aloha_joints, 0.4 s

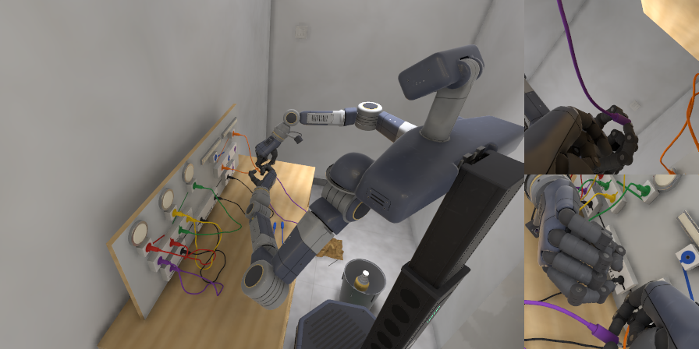R joints -1 89 -94 50 114 -55 -43, 562 134 188, 5 0 -100, 8 100 0, 0, tips 17 36 106, 19 57 108, 6 45 62, -10 43 56, -22 42 51. L joints 87 54 -113 102 13 24 -60, 535 192 224, 98 -5 19, 5 100 0, 11, tips 17 -28 107, 18 -66 108, 6 -43 75, -10 -40 66, -22 -39 60. Torso joints 636. Base. Camera -244 697 878, 67 -45 -59, -55 -84 2
[1.525, 0.949, -1.975, 1.778, 0.226, 0.425, -1.053, 0.12, 0.017, -0.028, 0.107, 0.018, -0.066, 0.108, 0.006, -0.043, 0.075, -0.010, -0.040, 0.066, -0.022, -0.039, 0.060, -0.010, 1.561, -1.634, 0.880, 1.983, -0.967, -0.749, 0.00, 0.017, 0.036, 0.106, 0.019, 0.057, 0.108, 0.006, 0.045, 0.062, -0.010, 0.043, 0.056, -0.022, 0.042, 0.051, 0.636, 0.000, 0.000, 0.000]

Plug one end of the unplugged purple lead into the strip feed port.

[1.462, 0.807, -1.968, 1.799, 0.179, 0.317, -1.133, 0.12, 0.017, -0.028, 0.107, 0.018, -0.066, 0.108, 0.006, -0.043, 0.075, -0.010, -0.040, 0.066, -0.022, -0.039, 0.060, -0.029, 1.558, -1.618, 0.837, 1.997, -0.996, -0.790, 0.00, 0.018, 0.040, 0.105, 0.020, 0.052, 0.106, 0.006, 0.045, 0.063, -0.010, 0.044, 0.056, -0.021, 0.041, 0.051, 0.636, 0.000, 0.000, 0.000]
